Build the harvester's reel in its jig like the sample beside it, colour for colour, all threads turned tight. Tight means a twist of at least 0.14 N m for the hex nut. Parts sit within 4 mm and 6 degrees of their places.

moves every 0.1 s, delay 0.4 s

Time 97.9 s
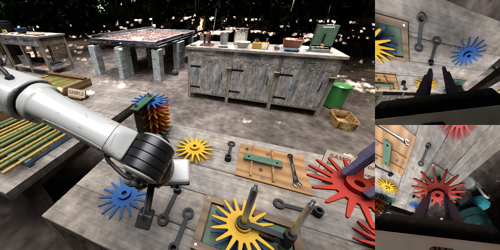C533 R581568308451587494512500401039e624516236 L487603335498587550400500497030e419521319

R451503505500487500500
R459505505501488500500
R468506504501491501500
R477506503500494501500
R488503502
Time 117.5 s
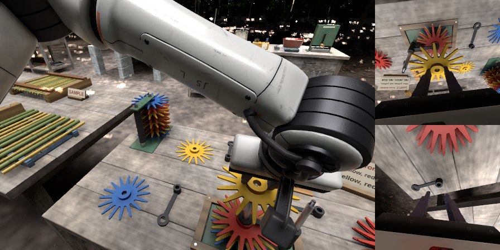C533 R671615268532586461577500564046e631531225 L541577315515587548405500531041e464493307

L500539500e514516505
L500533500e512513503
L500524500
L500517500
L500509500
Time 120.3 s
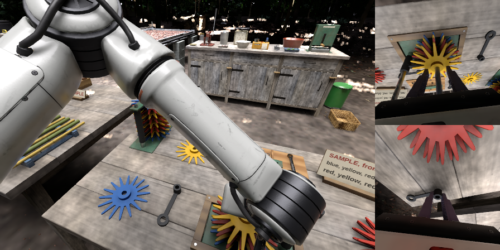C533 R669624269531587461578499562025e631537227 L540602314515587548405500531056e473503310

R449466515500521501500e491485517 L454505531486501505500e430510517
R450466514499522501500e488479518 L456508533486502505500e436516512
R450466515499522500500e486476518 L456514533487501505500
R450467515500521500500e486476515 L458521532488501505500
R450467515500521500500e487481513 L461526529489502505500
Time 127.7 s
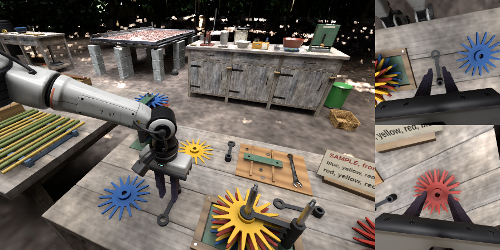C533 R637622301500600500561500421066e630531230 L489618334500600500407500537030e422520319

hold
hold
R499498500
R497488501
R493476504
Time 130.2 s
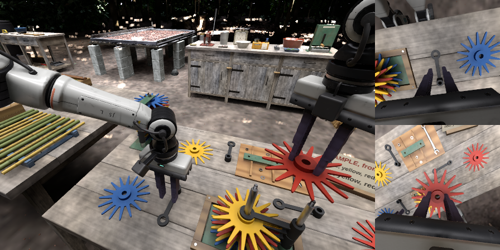C533 R566568319501600501556500417040e602502255 L489618334500600500407500537030e422520320

R487504497
hold
hold
hold
R500503500
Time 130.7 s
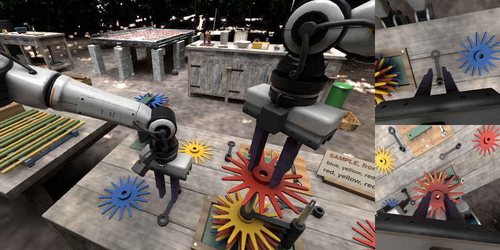C533 R541571313500600500554500416040e594499260 L489618334500600500407500537030e422520320

R501507501
R501512501
R500515500
R500517500
R500517500
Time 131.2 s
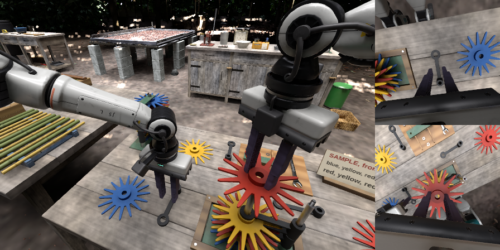C533 R540572313500600500555501416040e593499260 L489618334500600500407500537030e422520320

R500523500
R500530500
R500536500
R500538500
R500531500
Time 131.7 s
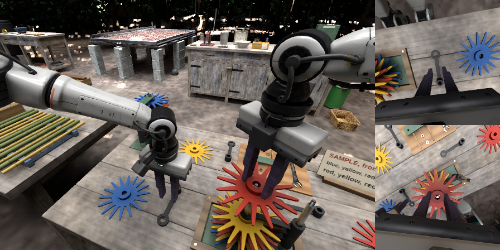C533 R540580314500600500555500416040e594503262 L489618334500600500407500537030e422520320

R500521500
R500511500
hold
hold
hold
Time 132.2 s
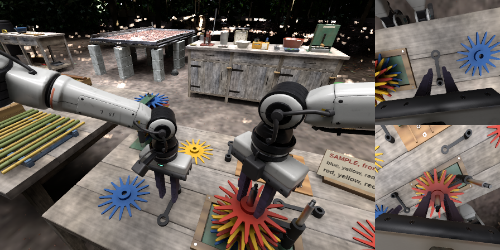C533 R540598313500600500555500416040e595510266 L489618334500600500407500537030e422520320

hold
L500509500
L500519500500499500500
L500523500
L500523501e499519504
L500519500
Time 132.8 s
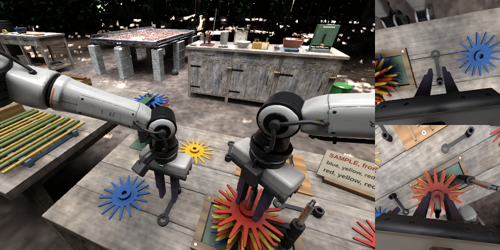C533 R540601314500600500555501416040e595512267 L489619334500600500407500537030e422520320

R500500500500500499516 L500513500500500500477
L500506500
hold
L500500500
hold
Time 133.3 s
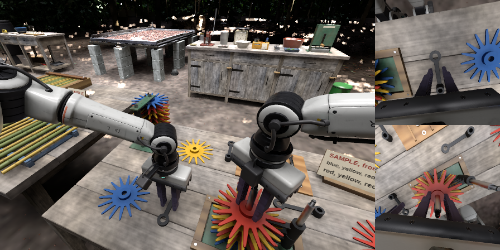C533 R540601313500600500555500416040e595512266 L489629334500600500407500536030e423527322

hold
R500498500500500501510 L500498500
R500486500 L501488499500501500500
R500472501499500501500e499487494 L502476495500504500500
R501457504497500503500 L504464486500512500500
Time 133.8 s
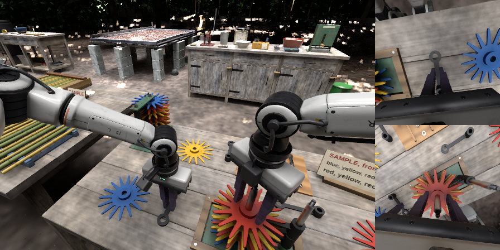C533 R540601314501600500555500416056e594511267 L489631334500600500407500536013e424528322

R502449508495500506500 L508457477500520500500
R503451514493500512500 L511454472500524500500
R503458518490500515500 L511453470499526500500e501476493
R503470518489500515500 L510452471499526501500
R502481516491500513500 L510452471499526501500
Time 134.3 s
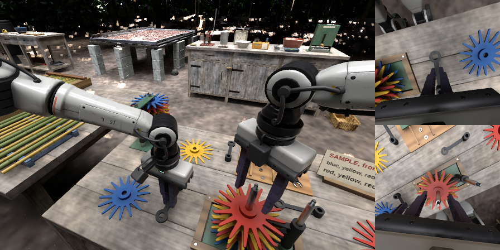C533 R540586315497600498555500416066e595507264 L490619330500600500412500548013e422524320

R502491509495500508500 L511452470499526500500
R501498503 L511453470499525500500e507479493
L510457473499523500500e509479493
L508463477500521500500
L507470482500517500500
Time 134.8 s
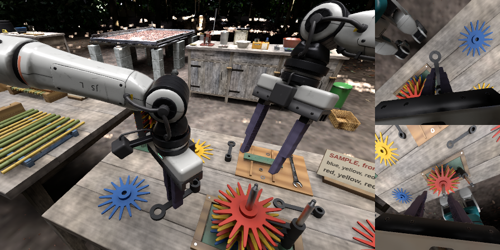C533 R542569323474595482555500416066e593511267 L495595315500600500441500581013e422511317

L505478486499512500500
R500500500 L503488492499506500500
hold
hold
hold
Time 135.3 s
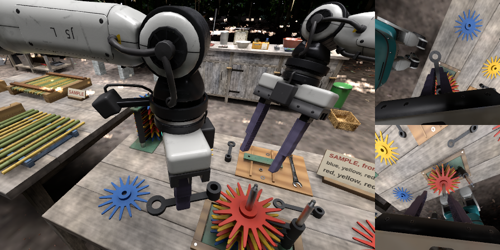C533 R542569324471594481555500416066e592512268 L500572301500600500481500598013e426502313

B500500497
B502500487
B504500472
B506500457
R502500500 B508499446
R502500499500501500500 L501500500 B509499437
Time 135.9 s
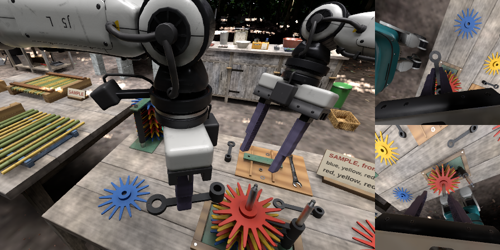C533 R542569324472594481555500416066e592512268 L501570299500600500484500599013e427501313

B510499431
L501500500500501500500 B511500429
B511500429
B510499433
B508499439
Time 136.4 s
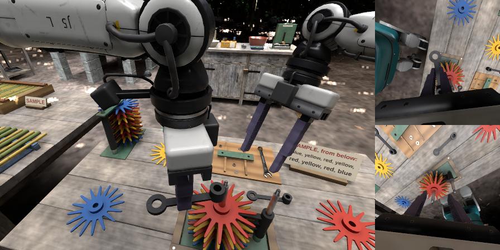C533 R542569323472594481554500416066e593512268 L501570299500600500484500599013e427501313

B507500449
B506500461
R498500501 B504500475
L499500500 B501500489
R498500500500499500500
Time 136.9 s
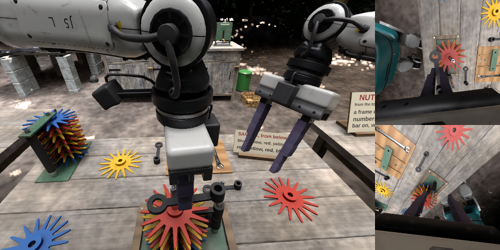C533 R542569323471594482554500416066e593512268 L501570299500600499485500599013e427501313

hold
R500500500 L500499500500499500500
hold
L500500500
hold
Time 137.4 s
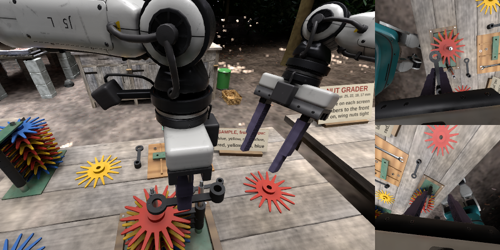C533 R542569324471594481554500416066e592512268 L501570299500600500485500599013e427501313

hold
hold
L497503509
L493506519
L491508524
L490508525
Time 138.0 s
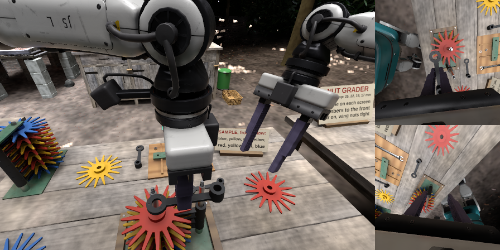C533 R542569324471594481555500416066e592512268 L501570299500600500484500599013e427501313

L492506521
L494506515
L497507508
L499509503501500500500
L500511500e500500500
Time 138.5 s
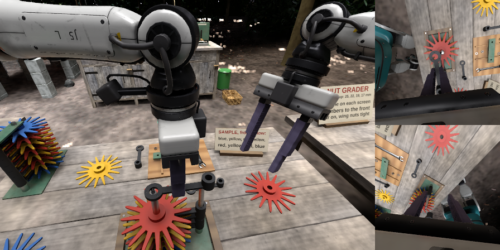C533 R542569324471594481555500416066e592512268 L497573309500600499484501599013e422506314

L500511499
L500510500
L500512500
L500518500
L500524500
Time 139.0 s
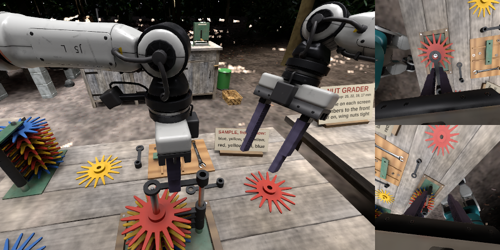C533 R542569324471594481555500416066e592512268 L496578313500600500484500599013e421508315

L500529500
L500530500
L500525500e503508504
L500517500
L500508500
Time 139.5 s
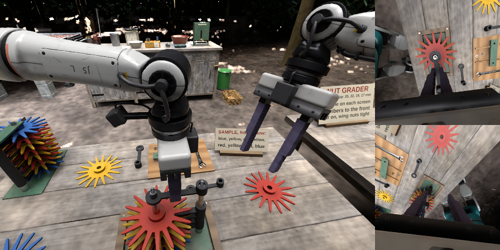C533 R542569324471594481555500416066e592512268 L496587313500600500484500599013e421512317

L500503500
hold
hold
L500499500500500500513
hold
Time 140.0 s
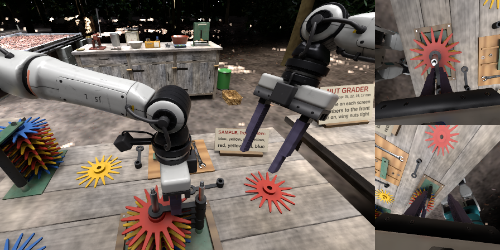C533 R542569324471594481555500416066e592512268 L496598313500600500484500599013e422517319

hold
hold
R501502501500501500500 L500498500500500500540
R507511506499507501500 L500487502
R514522512499513502500 L499473506
R521533518499519503500 L497462518
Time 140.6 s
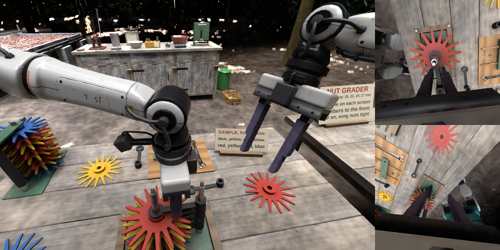C533 R542569324471594481555500416066e592512268 L496598313500600500484500599026e422517319

R525540521498524504500 L494459530
R527543523499526504500 L486479539500495500500e488511499
R528543524500526504500 L476505543500489500500e483542506
R528543525500526505500 L462520540500481501500e474544501
R529544526500526505500 L452524535500474501500
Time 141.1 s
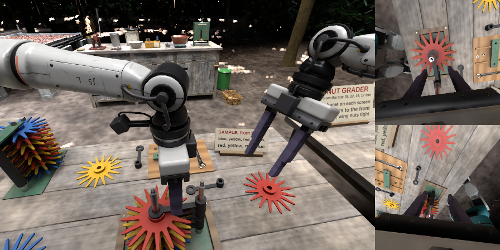C533 R547578328466593486539500408066e597517268 L495588317500600500484500599066e420514317

R527540523501524504500 L449524530501471500500
R525536521501522503500 L448524528501470500500
R520529517501518502500 L448524528500470500500
R515522513502514502500 L448524528500470501500
R509512508501508501500 L449523528501471501500
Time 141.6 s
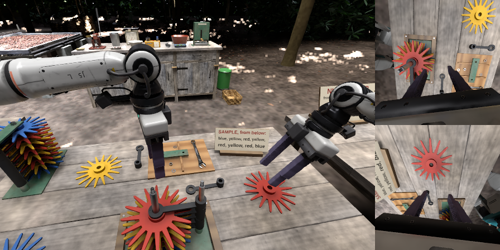C533 R563601341455589504490499401066e605531265 L479588338500600499458500591066e408527315

L449523528501471500500
L448523528500470500500
L448523528500471501500
L452522527501473501500
L456520524501475501500
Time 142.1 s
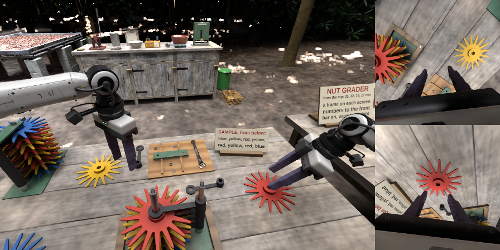C533 R573615349454587519461500408066e608540264 L454600352500600499419500558066e393535306

L464516520501479500500
L474511515501484500500
L486506508501492501500
L496502503501498501500
hold
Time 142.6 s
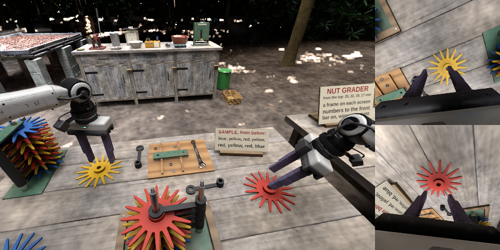C533 R573616350454587519461500408066e608540264 L423614368500600499400500503066e389539302

L501500500500500500500
hold
L500501500
L500508500
L500517500
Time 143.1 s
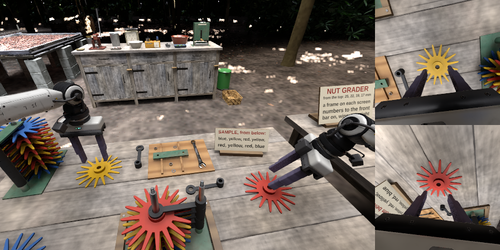C533 R573616350454587519461500408066e608540264 L416617373500600500401500488066e389540303

L500522500e502501503
L500523500e503501503
L500518501e503504503
L500513500500500500464e502504502
L500507500e501502501
Le500502500
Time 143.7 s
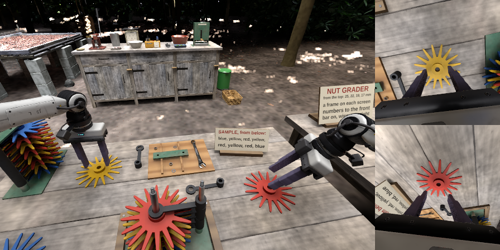C533 R573615350454587519461500408066e608540264 L416624373500600500401500488066e390541304

hold
hold
hold
L500498500
L502489498
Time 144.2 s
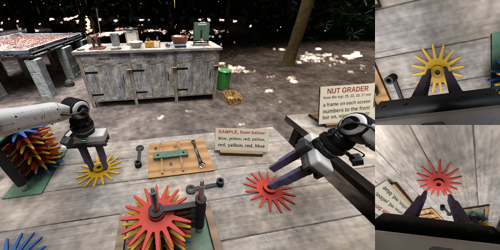C533 R573615350454587519461500408066e608540264 L416629373500600500401500488038e391543305

L506477495
L517468486
L527464476499501500500
L533462470
L535461469
L535461469
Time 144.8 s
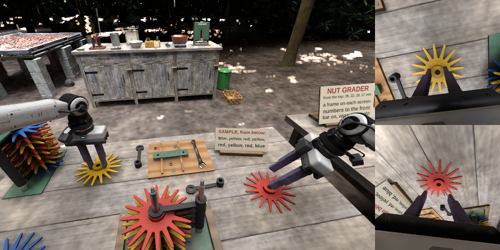C533 R573615350454587519461500408066e608540264 L417624372500600500401500488038e390541303

L535461468
L535461468499501500500
L536461469e506487506
L536461468499501499500e509484508
L536461468
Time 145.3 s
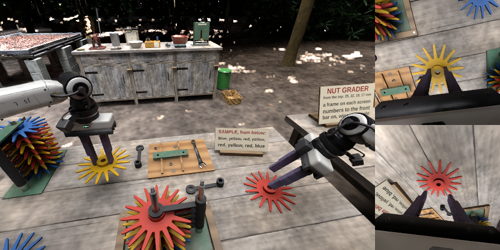C533 R573615350454587519461499408066e608540264 L434604357500600501401500489038e386537299

L537463467
R500500500 L538465467499501500500
L541472464
L543481462e527480516
L540492464e527482514
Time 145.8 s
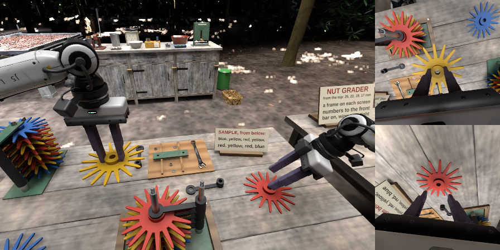C533 R573616350454587519461500408066e608540264 L453583339500600501401500490038e389531302

L536499468499501499500e526487513
L529503475e522492511
L522504481e518494508
L512502489
hold
